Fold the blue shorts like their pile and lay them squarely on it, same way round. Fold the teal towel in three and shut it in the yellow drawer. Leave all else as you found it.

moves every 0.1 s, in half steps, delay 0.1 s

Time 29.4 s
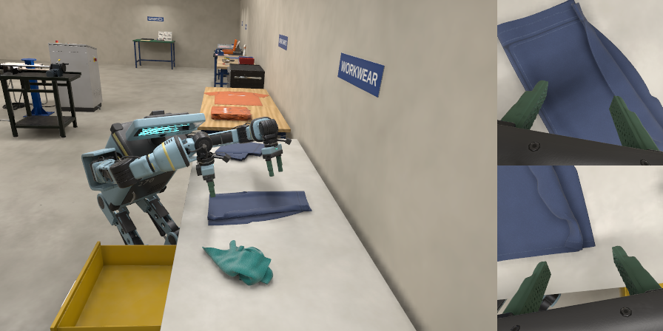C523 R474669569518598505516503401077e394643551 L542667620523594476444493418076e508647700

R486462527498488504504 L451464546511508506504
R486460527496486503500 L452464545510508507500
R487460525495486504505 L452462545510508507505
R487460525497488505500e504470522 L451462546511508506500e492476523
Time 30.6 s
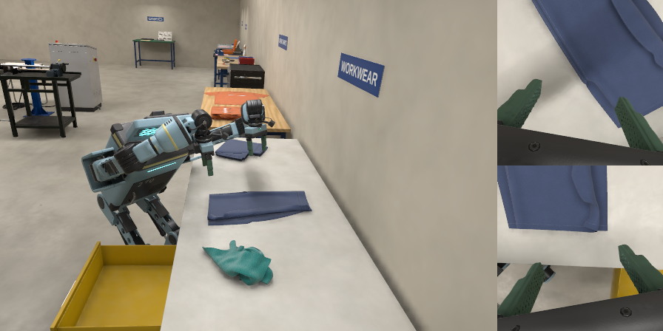C523 R469651580511599504533500406091e397633559 L521652640514598488435500424090e506640710

B515486531
B522480545
B528475557
B532471565
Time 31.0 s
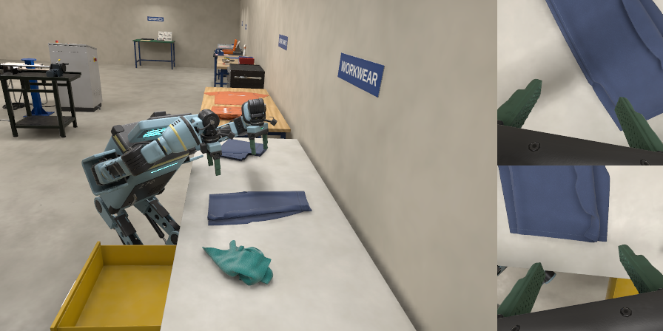C523 R477651581511599505541500409091e407633554 L525651645515598489442500419090e503640714

B535469570
B535469571
B534471568
B531474561
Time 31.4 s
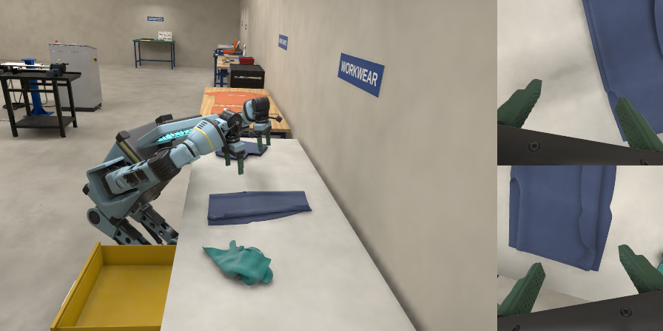C523 R499652586509599507559500419091e435633546 L532652658516598493460500409090e496640722

B526478552
B519483540
B512489525
B505495510
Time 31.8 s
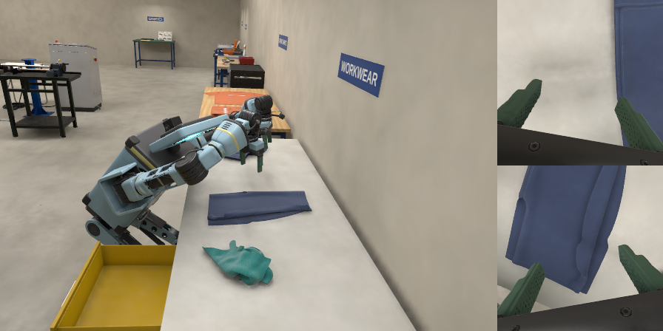C523 R515652593508599509571501429091e458633543 L536652670517598495475500403090e490640727

hold
hold
hold
hold
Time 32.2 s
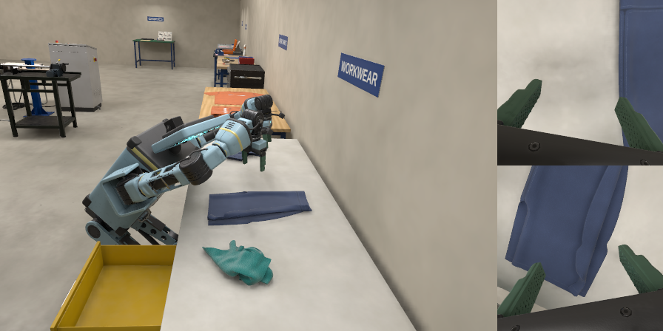C523 R516651594508599509572500431091e461633543 L535652671517598496476500403090e490640727

hold
R489514499499490502503 L501514480501512503503
R476530499497482501506 L504530462503524504506
R472536497497480501500 L506536454504528505500
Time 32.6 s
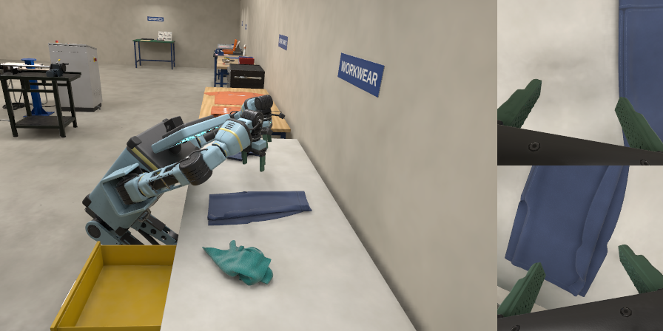C523 R515653594507599509574500433091e461633542 L536653670517598495473500404093e490641726

R474534498496478503504 L504534454503528504504
R473534499496478503500 L504534454502528505500
R473534499496478503503 L505534455502528505503
R472536497497478501500 L505534455503528504500
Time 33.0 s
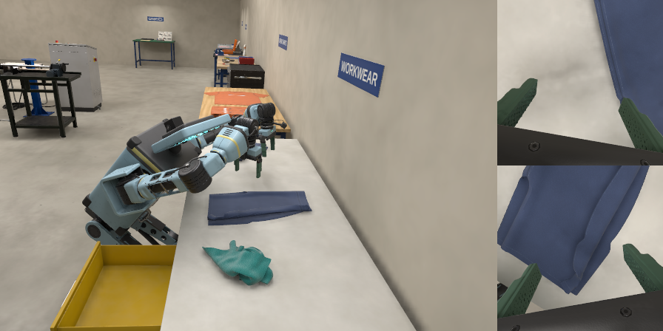C523 R509660594505600507584500446101e461638536 L537660660512599495453501412100e494644720

R472536497497478501503 L504534454503528504503
R474534498496480503500e496512482 L504534454503528506500e514508465
R474534498496480503504e491502482 L505536455503528506504e508498468
R473534499496478503500e493506483 L504534457503528504500
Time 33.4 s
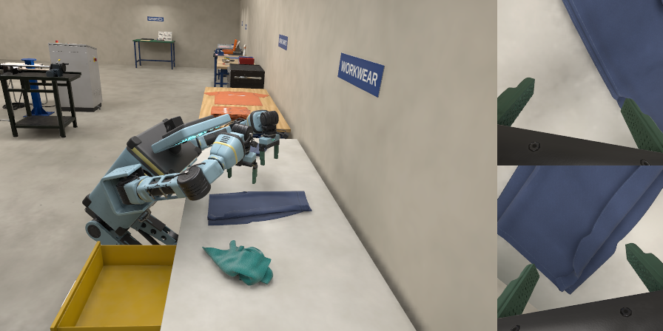C523 R503668593503600505592499460107e460642531 L538668650507600495435501424106e498646713

R473536499496478503500 L504534454503528504500
R475544505497478501500 L502544445503528504500
R477554508497478501500 L498554436504526502500
R478556511497478501500 L496558430504526502500
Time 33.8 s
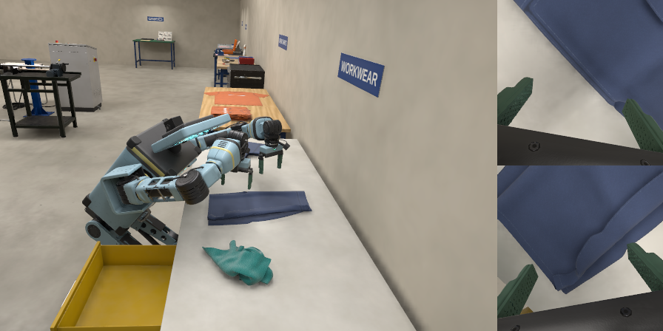C523 R497677594501600503597500476110e460645528 L538676639503600496421500439110e500648704

R477556513497478501500 L496558430502526501500
R477556513498478499500e504522493 L498556431502526501500
R477558513498476499500 L498556431502526501500
R477556510497476501500 L496556430504526502500e501520433
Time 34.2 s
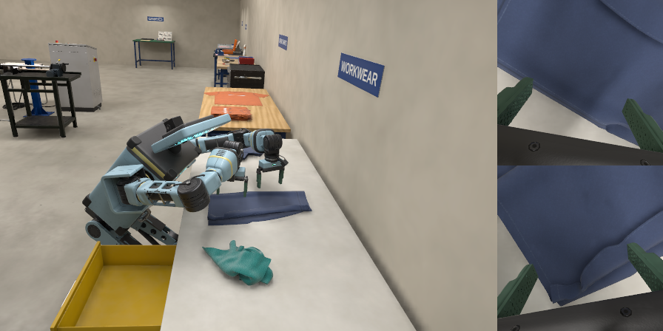C523 R492689596501600501600500493110e461652527 L537689624501600498410500456110e503654692

R478552511497480501500 L498552436502524501500e499514438
R486532509500488500500 L498532461502514501500
R495512504 L500512487
hold
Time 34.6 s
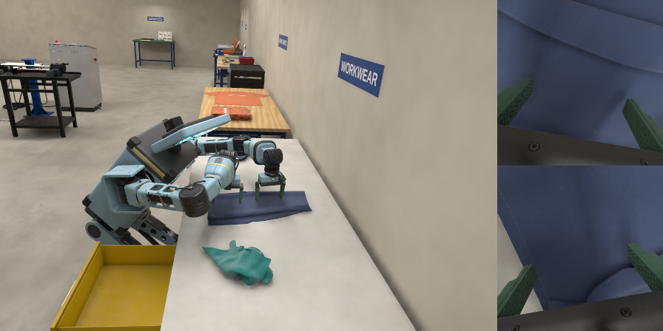C523 R488700598500600500600500508110e462657526 L537700611499600500404499471110e503658679

L499500502498500499500
hold
L500500500
R501504498 L499502497
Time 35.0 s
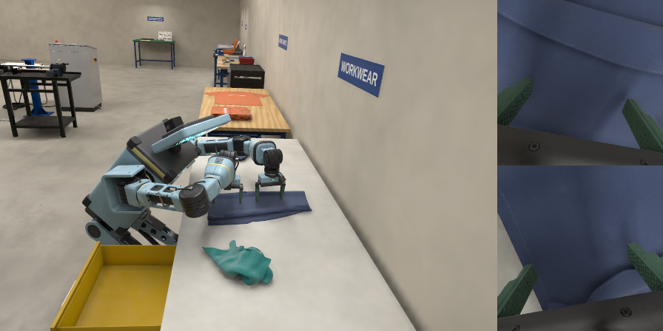C523 R488699599500600500600500508110e462657526 L537700611500600500404500472110e503658680

R501518494497500501500 L500514491
R500532491 L500526487
R499524493 L501522489500502500500
R499510497
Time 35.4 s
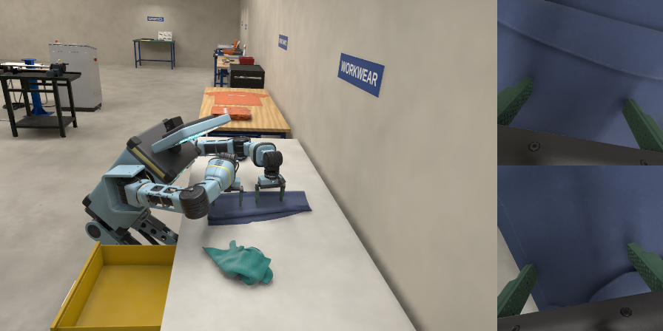C523 R488703598500600499600500508110e462659526 L537702609500600500404500472110e503659678

hold
hold
hold
L500502500
hold
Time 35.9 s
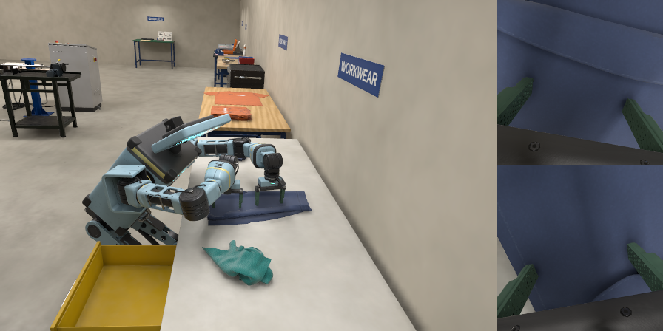C523 R488704597500600499600500508110e462660525 L537703609500600500404500472110e503660678

R500500500
R500502500 L500502500
hold
L500502500
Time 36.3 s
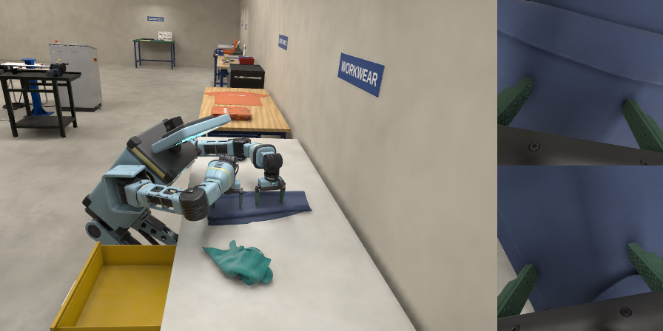C523 R488705597500600499600500508110e462660525 L537704609500600500404500472110e503660678

R500502500
L500502500
hold
L500502500
hold
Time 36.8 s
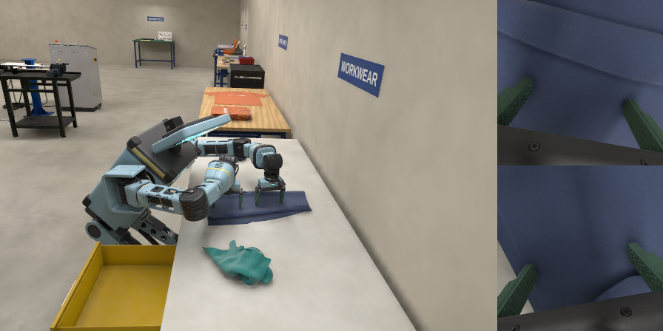C523 R488705597500600499600500508110e462660525 L537704609500600500404500472110e503660678

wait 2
R500502500
L500502500
R500502500 L500504500
R500502500
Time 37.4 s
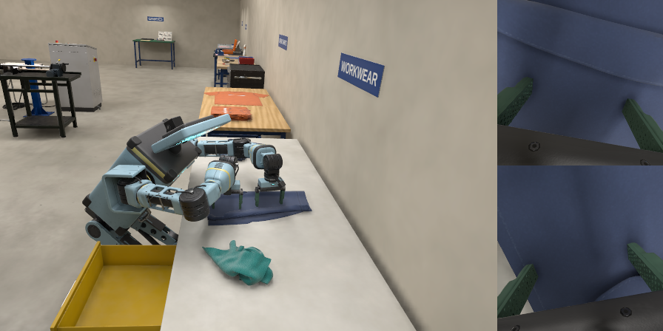C523 R488705597500600499600500508110e462660525 L537705609500600500404500472110e503660678

R500504500 L500504500
hold
R500502500 L500504500
R500502500
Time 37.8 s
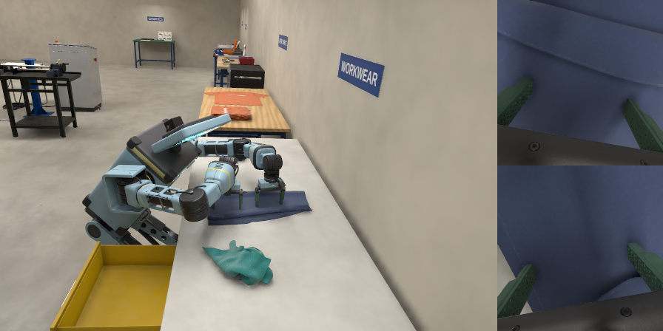C523 R488706597500600499600500508110e462660525 L537705609500600500404500472110e503661678

hold
R500502500
R500504500 L500504500
hold
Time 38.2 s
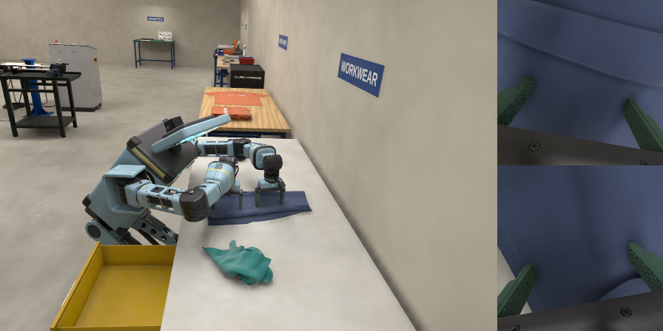C523 R488706597500600499600500508110e462661525 L537705609500600500404500472110e503661678

R500502500 L500502500
R500502500
hold
R500502500
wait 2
R500498496 L500498496
R501494489502500501500 L502494488501498498500
